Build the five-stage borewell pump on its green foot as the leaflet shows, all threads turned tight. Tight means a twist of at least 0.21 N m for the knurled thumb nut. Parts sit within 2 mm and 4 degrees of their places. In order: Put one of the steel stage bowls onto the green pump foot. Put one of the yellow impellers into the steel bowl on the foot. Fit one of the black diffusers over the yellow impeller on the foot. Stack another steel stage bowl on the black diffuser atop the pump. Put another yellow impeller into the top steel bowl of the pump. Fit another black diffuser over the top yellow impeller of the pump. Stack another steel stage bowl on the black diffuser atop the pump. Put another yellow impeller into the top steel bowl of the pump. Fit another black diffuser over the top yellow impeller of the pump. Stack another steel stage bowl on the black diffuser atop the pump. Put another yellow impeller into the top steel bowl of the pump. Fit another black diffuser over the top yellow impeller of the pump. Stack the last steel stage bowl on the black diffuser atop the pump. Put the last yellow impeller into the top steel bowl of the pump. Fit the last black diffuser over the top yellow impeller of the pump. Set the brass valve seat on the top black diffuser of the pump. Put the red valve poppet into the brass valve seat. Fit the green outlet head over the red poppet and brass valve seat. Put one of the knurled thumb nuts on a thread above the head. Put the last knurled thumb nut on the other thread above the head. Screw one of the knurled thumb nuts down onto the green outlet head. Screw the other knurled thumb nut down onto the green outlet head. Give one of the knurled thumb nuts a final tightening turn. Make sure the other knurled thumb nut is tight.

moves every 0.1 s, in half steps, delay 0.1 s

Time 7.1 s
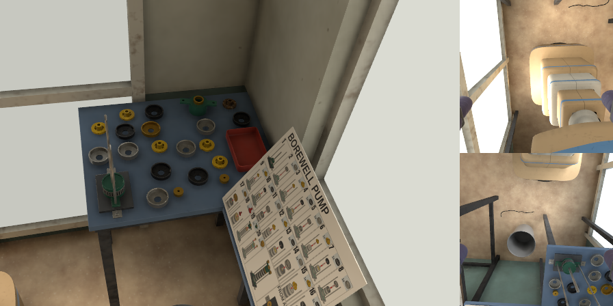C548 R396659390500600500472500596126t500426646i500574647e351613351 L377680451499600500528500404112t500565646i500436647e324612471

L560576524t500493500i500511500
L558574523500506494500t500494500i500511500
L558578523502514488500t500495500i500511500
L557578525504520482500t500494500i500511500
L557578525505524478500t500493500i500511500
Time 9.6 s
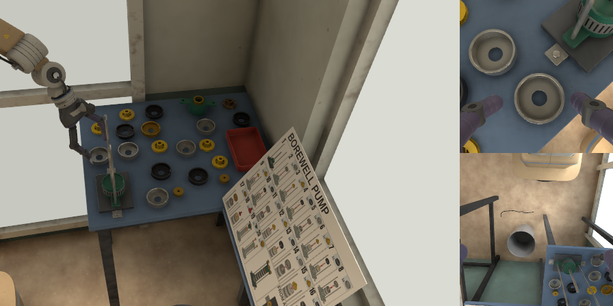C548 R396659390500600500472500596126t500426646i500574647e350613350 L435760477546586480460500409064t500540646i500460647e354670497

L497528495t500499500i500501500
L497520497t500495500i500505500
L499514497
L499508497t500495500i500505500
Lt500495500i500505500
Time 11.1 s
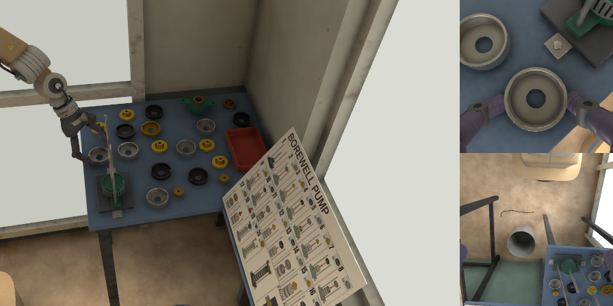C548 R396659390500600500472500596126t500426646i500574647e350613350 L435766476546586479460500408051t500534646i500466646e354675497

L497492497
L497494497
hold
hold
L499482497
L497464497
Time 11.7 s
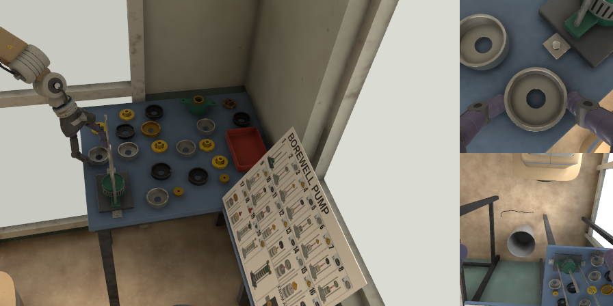C548 R396659390500600500472500596126t500426646i500574647e350613350 L435765476546586479460500408051t500534646i500466646e354673497

L487442487502490501500
L482422473500480500500
L487408458500474500500
L494406448500472500500
L503404438502470501500
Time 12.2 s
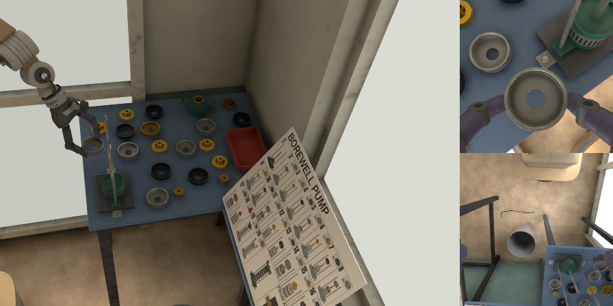C548 R396659390500600500472500596126t500426646i500574647e350613350 L432749471549586486472500404051t500534646i500466646e351662498

L509406434502470501500
L512410430499470502500
L514410427500468500500
L512414424500470500500
L514424427500472500500
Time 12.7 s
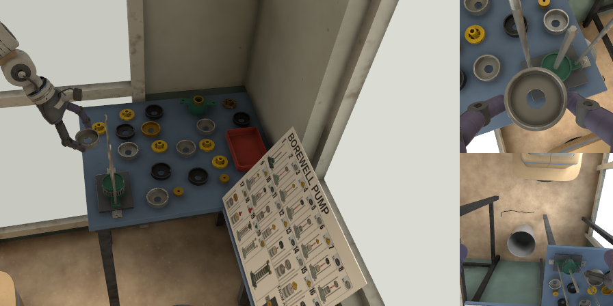C548 R396659390500600500472500596126t500426646i500574647e350613351 L435722452551586502503500400051t500534646i500466646e357645478

L516452444502478501500
L523482470502484501500
L530506493500488500500
L535518503501488498500
L522512505501492498500
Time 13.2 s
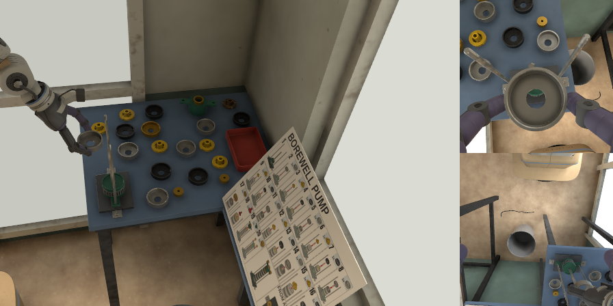C548 R396659390500600500472500596126t500426646i500574647e350613351 L442716443549587510521500402051t500534646i500466646e362646462

L506502500
hold
hold
hold
hold
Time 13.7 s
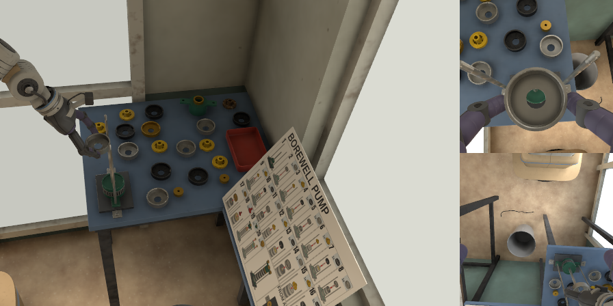C548 R396659390500600500472500596126t500426646i500574647e350613350 L444717444549586512523500403051t500534646i500466646e363647461

L497498501
hold
L497498501
hold
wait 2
L511500504
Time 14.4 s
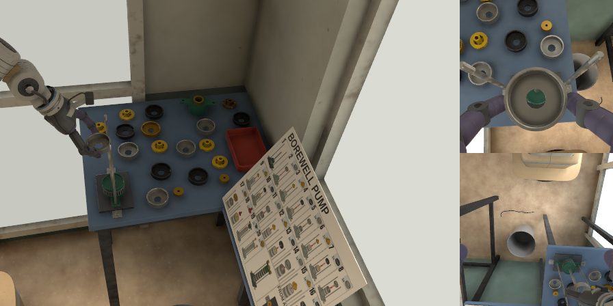C548 R396659390500600500472500596126t500426646i500574647e350613350 L444718444549586512523500403051t500534646i500466646e363647462

L527502509
L525502508
L518506504501500498500
L506538500
L500574500
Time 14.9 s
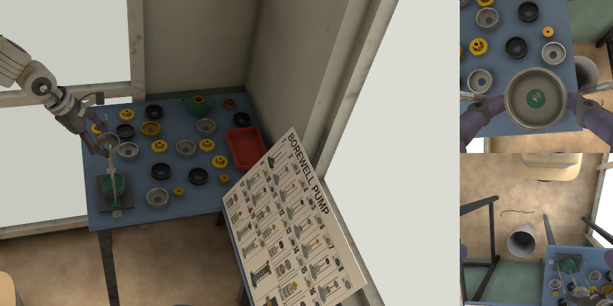C548 R396659390500600500472500596126t500426646i500574647e350613350 L450720446549586512523500403051t500534646i500466646e365652458

L497590501
L497596501
L497594501
L497586501
L498562499
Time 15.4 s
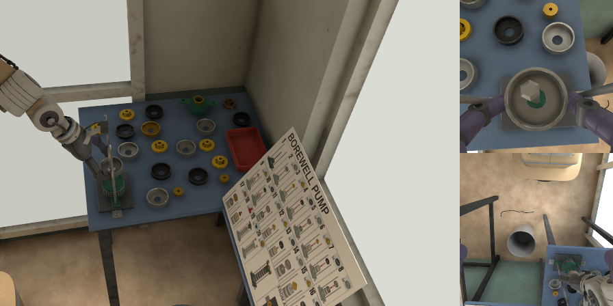C548 R396659390500600500472500596126t500426646i500574647e350613350 L450746446549586512523501403051t500535646i500467646e369667459

L498536499
L496520501
L497510501
hold
hold
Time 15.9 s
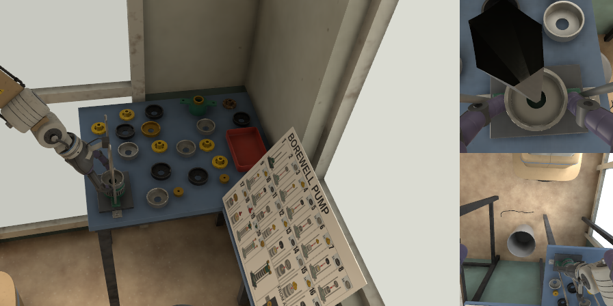C548 R396659390500600500472500596126t500426646i500574647e350613350 L450754446550586512523500403051t500534645i500467646e370671459

hold
L496492499500500500500
L496484499
hold
hold
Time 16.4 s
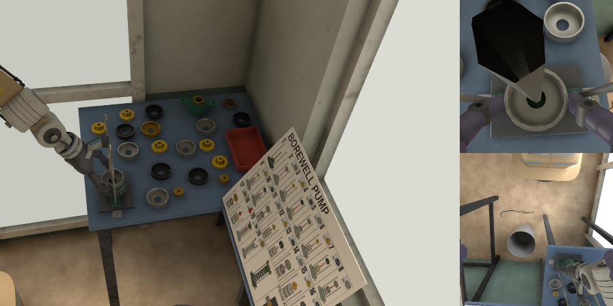C548 R396659390500600500472500596126t500426646i500574647e350613351 L450753446550586512524500403051t500534645i500466646e369670459

L496494499
hold
hold
L498498499
L500502500
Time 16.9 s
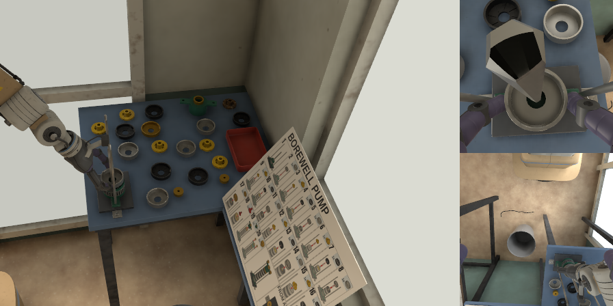C548 R396659390500600500472500596126t500426646i500574647e350613350 L450752446550586512524500403051t500534645i500466646e369670459

L498506499
L497508501
L497506501
hold
hold
hold
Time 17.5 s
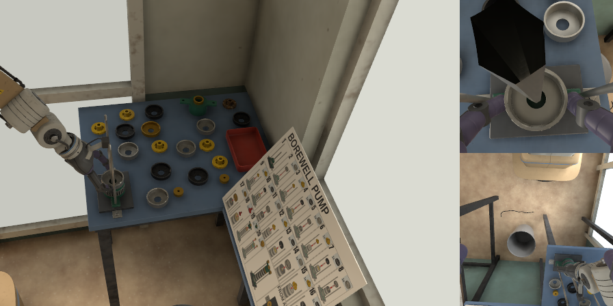C548 R396659390500600500472500596126t500426646i500574647e350613351 L450754446550586512524500403051t500534646i500466646e370671459

L499500502t500490499i500514498
L499498502t500497500i500505500
L499496502t500501500i500499500
Lt500501500i500498500
hold
Li500499500
hold
L497496501
L490492499500500500500i500498500
L478488497500498500500
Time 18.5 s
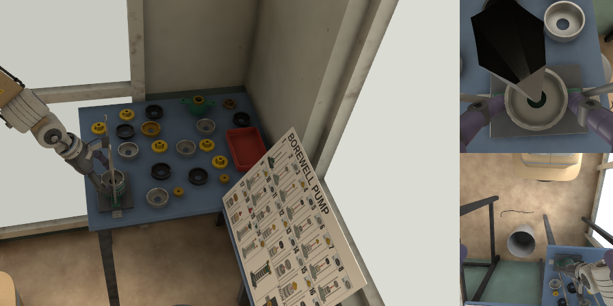C548 R396659390500600500472500596126t500426646i500574647e350613351 L449753446550586513524500403055t500537646i500465647e369670459

L454486498500490500500t500499499
L437486505500480500500t500494500i500506500e494486530
L436488528499472502500t500489500i500512500
L441492552499468502500t500489501i500512500
L452494570499466502500t500499500i500502500
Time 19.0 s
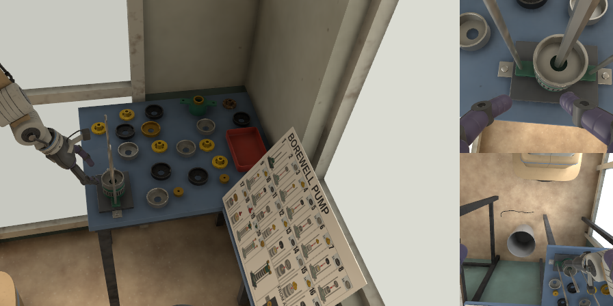C548 R396659390500600500472500596126t500426646i500574647e350613350 L435751452547586522542500409036t500526646i500473647e367666469

L463494581499464502500t500496499i500507498
L470496585499464502500t500496500i500504500
L476498585501466503500t500495499i500506499
L480502586501466503500t500492498i500511497
L484504587500464500500t500499500i500502500
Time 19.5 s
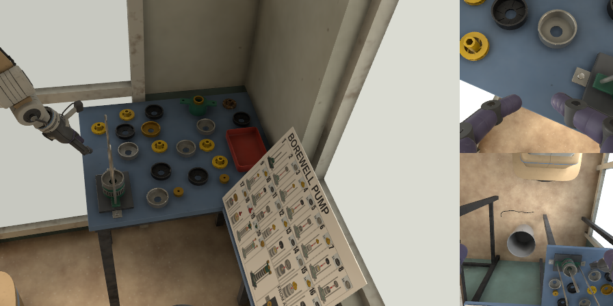C548 R396659390500600500472500596126t500426646i500574647e350613350 L428751475536587535569500428023t500521645i500481645e364666479

L492508588500464500500t500496499i500506498
L502514583502466501500t500503502i500495502
L511522575502468501500
L517528569502470501500
L518528554501474498500
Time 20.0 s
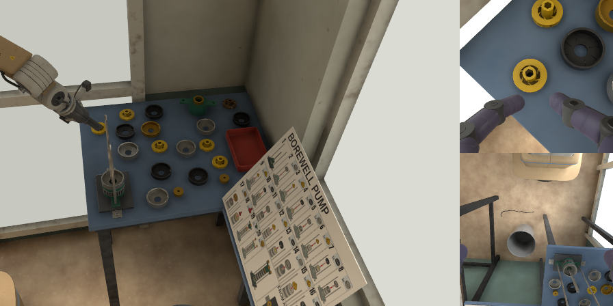C548 R396659390500600500472500596126t500426646i500574647e350613350 L429757499522587544589501454025t500521646i500480646e366674477

L514520534501482498500
L508510515
L501500503503498499500
hold
L497496497
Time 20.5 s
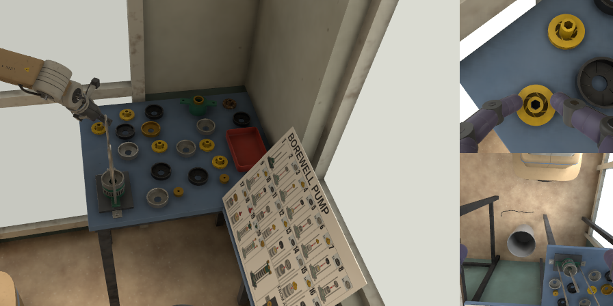C548 R396659390500600500472500596126t500426646i500574647e350613350 L431760504519587546592500462026t500521646i500479646e368681470

hold
hold
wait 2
L493494496
L491494495
hold
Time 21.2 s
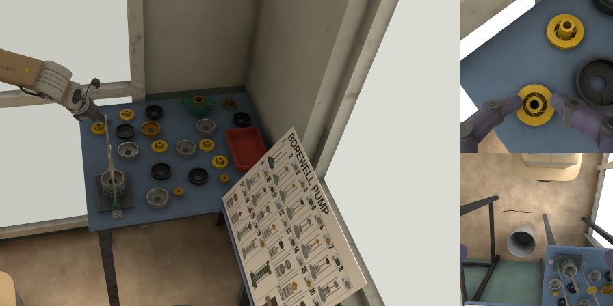C548 R396659390500600500472500596126t500426646i500574647e350613350 L431760503519587546592500462026t500521646i500479646e368680470

hold
hold
L494506498
L494516498t500494500i500504501
L494516498
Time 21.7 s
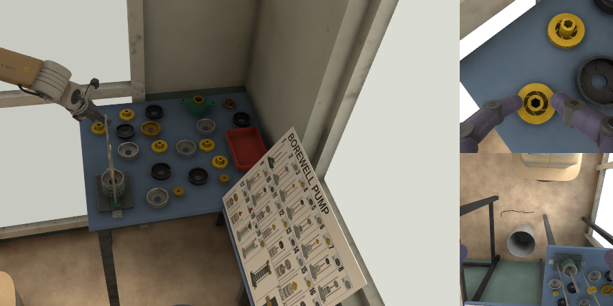C548 R396659390500600500472500596126t500426646i500574647e350613350 L431762503519587546592500462025t500521646i500479646e368682470

L495512496t500494500i500505500
L497504497t500494500i500506500
Lt500494500i500506500
Lt500494500i500501500
Lt500497498i500506497
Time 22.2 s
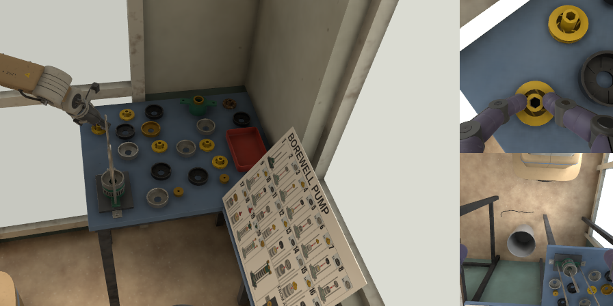C548 R396659390500600500472500596126t500426646i500574647e350613350 L431764503519587546592500462012t500513647i500484648e368683469

Lt500493496i500513494
Lt500490495i500519492
hold
hold
L494484498
L496470494500502500500
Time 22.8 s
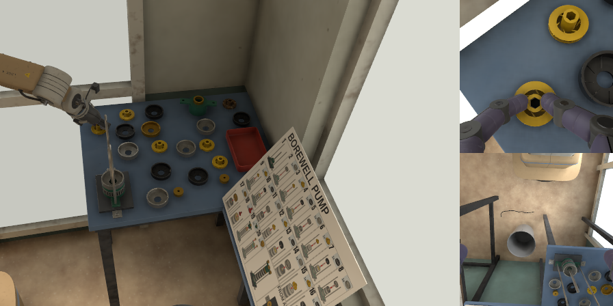C548 R396659390500600500472500596126t500426646i500574647e350613350 L431764503519587546592500462010t500512646i500486646e368683470

L503456472500510500500t500493497i500511496
L511448447500520500500t500496498i500507498
L516442432500526500500
L518438426500528500500t500494498i500509497
L512430426500530500500t500493497i500511496
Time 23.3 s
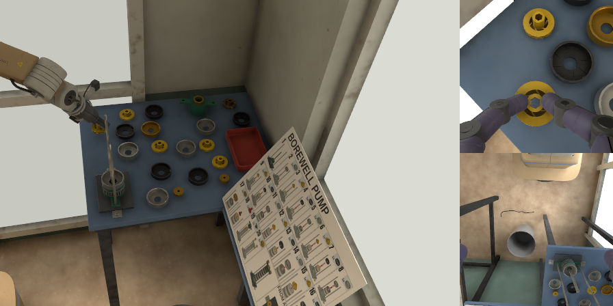C548 R396659390500600500472500596126t500426646i500574647e350613350 L435751491527586543585500447011t500513646i500485647e367671471

L504422430500530500500t500491497i500513495
L497416438499530502500t500491496i500514494
L491414442499530502500t500490496i500516494
L488412441499530502500t500489495i500517493
L486414439498530499500e478434495
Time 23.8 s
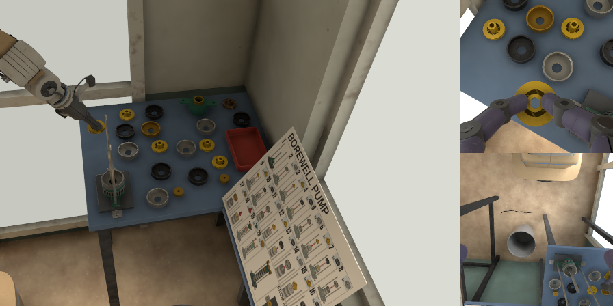C548 R396659390500600500472500596126t500426646i500574647e350613350 L436730473538586534566500425010t500512646i500486647e363654473

L493426432498530499500i500516493e480434479
L500438422499530502500e488454465
L512458413499530502500t500491496i500514494e500476456
L525482418499528502500t500495498i500509497
L543496434500528500500t500496498i500507497
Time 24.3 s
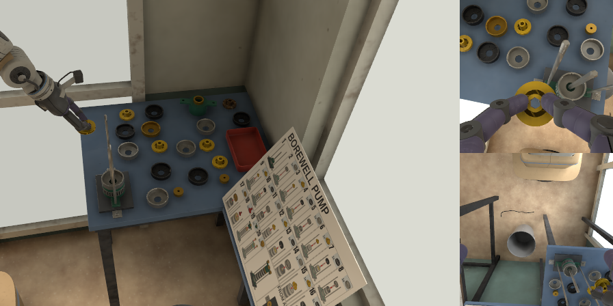C548 R396659390500600500472500596126t500426646i500574647e350613351 L437714453545587521543500410010t500512646i500486647e361643464

L554504459500524500500
L554506484498520499500t500494498i500508497
L547506499499516497500t500493498i500510497
L526500504t500492497i500512496
L506498502501502498500t500491497i500513495
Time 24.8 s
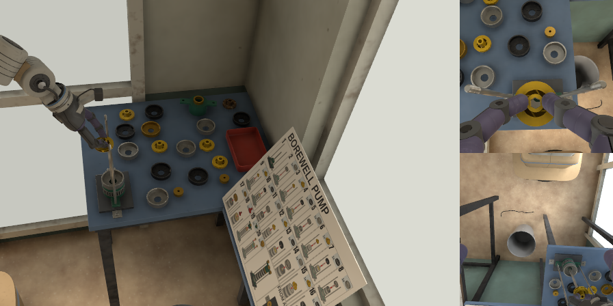C548 R396659390500600500472500596126t500426646i500574647e350613350 L450716446548587512525500403011t500513646i500485647e365649455

Lt500492497i500512495
Lt500495498i500507497
hold
Li500508497
L497498501
L499498502
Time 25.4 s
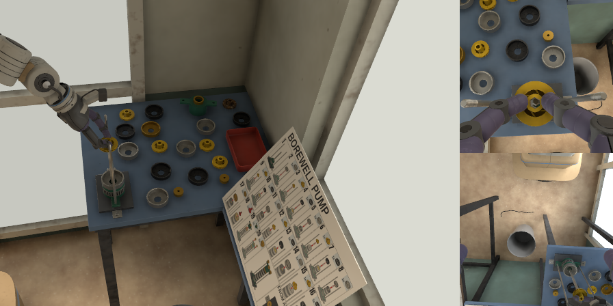C548 R396659390500600500472500596126t500426646i500574647e350613350 L451716446548587512525500403011t500513646i500485647e365649455

hold
hold
hold
L496504499
L496508499
L496510499
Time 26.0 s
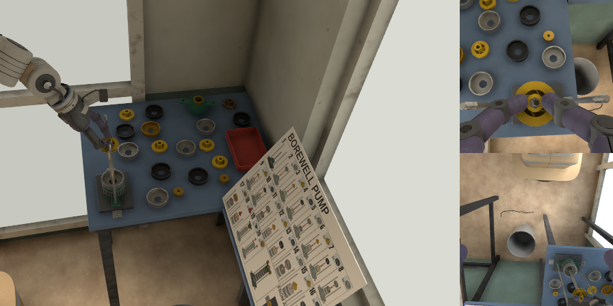C548 R396659390500600500472500596126t500426646i500574647e350613350 L451717446548587512525500403011t500513646i500485647e365650455

L496510499
L498512499
L498512499
L496508499
hold
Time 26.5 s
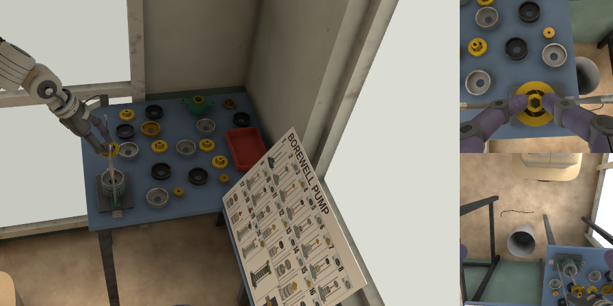C548 R396659390500600500472500596126t500426646i500574647e350613350 L451721446548587512525500403011t500513646i500485647e366652456

hold
hold
L496530499
L498566499
L498580499
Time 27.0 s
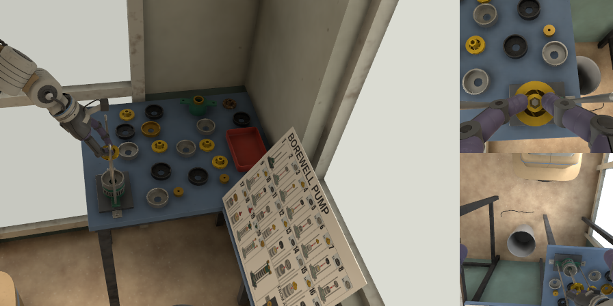C548 R396659390500600500472500596126t500426646i500574647e350613350 L451728446548587512525500403011t500513646i500485647e367656456

L496578499
L496578499
L496574499
L496552499t500494498i500510497
L496534499t500495498i500508497
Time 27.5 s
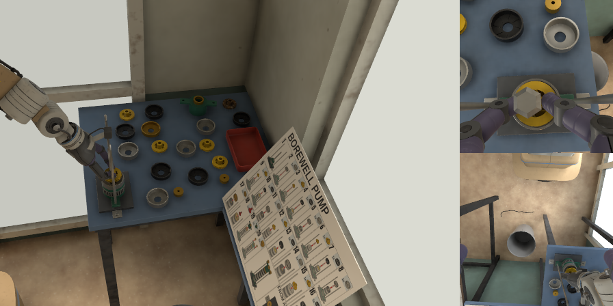C548 R396659390500600500472500596126t500426646i500574647e350613350 L451748446548587512525500403011t500513646i500485647e369668457

L496518501
L498510499
L498502499
L496500499500502500500i500509497
Lt500494497i500510496
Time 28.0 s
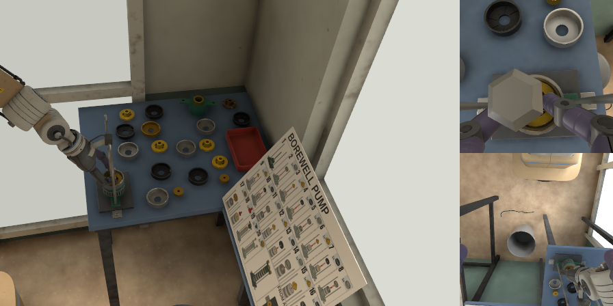C548 R396659390500600500472500596126t500426646i500574647e350613350 L451751446549586512524500403011t500513646i500485647e370670457

Lt500492497i500512496
Lt500494498i500510497
Lt500498499i500503499
L496498501t500501500i500499500
Lt500504500i500496500
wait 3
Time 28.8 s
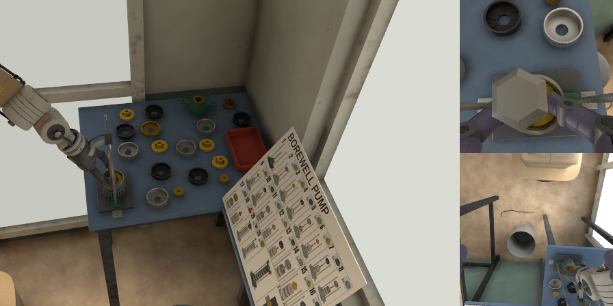C548 R396659390500600500472500596126t500426646i500574647e350613350 L451751446549587512524500403016t500515645i500483646e370670457

L496486499
L494470498500498500500
L479446493500488500500t500502500i500501500
L460430487499478502500t500508500i500495500
L460414487499472504500t500519500i500483500
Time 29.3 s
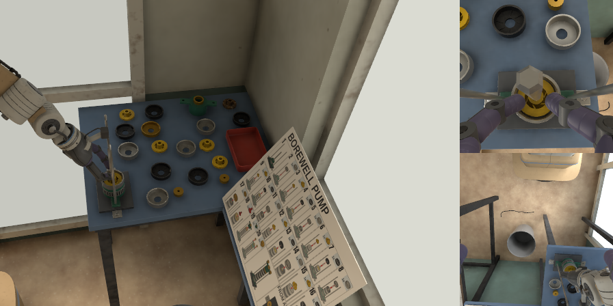C548 R396659390500600500472500596126t500426646i500574647e350613350 L447741445547587516532500405021t500519646i500481646e368662458

L468408494499470504500t500522500i500479500
L468406513499468504500
L464412532498468506500t500507500
L455414546498466506500e477444499
L450418551499466504500e471436499
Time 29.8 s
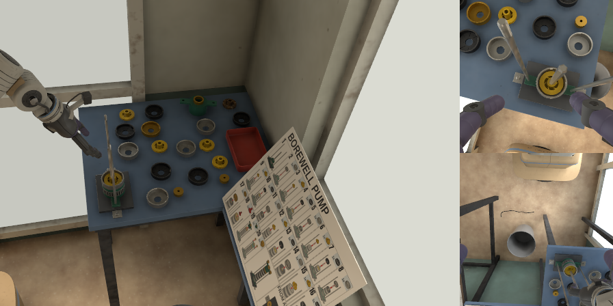C548 R396659390500600500472500596126t500426646i500574647e350613350 L438718450539588526558499418063t500540646i500461646e364647456

L448410544499466504500e464432488
L450408532499466504500e466442474
L456416524499470504500e471456467
L465430518497474503500e476468465
L478456510e487482477
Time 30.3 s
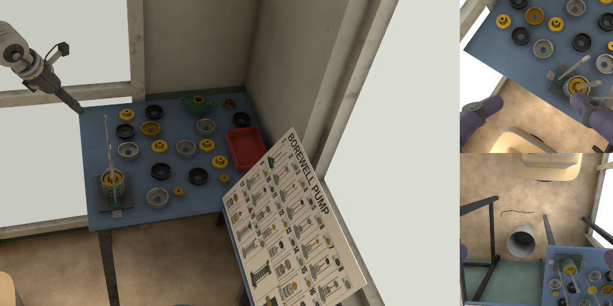C548 R396659390500600500472500596126t500426646i500574647e350613351 L426696459528590534578499438063t500540646i500461646e354631452

L491482503
L496496501502498501500
hold
hold
hold
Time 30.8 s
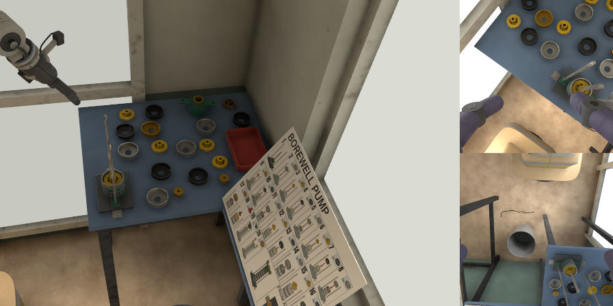C548 R396659390500600500472500596126t500426646i500574647e350613351 L425694460527590535580500440063t500540646i500461646e353630450

Re505496491
Re507492479
Re507490477
hold
hold
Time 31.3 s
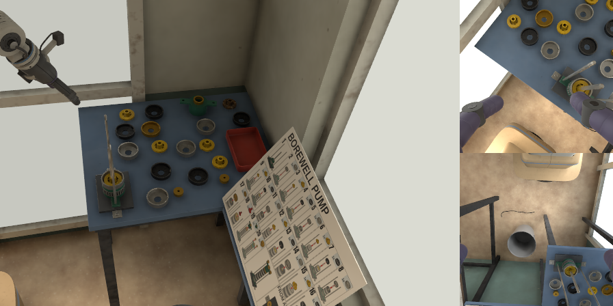C548 R396659390500600500472500596126t500426646i500574647e351611347 L425694460527590535580500440063t500540646i500461646e353630450

hold
hold
B502501498
B507504492
B514508484
B521511476
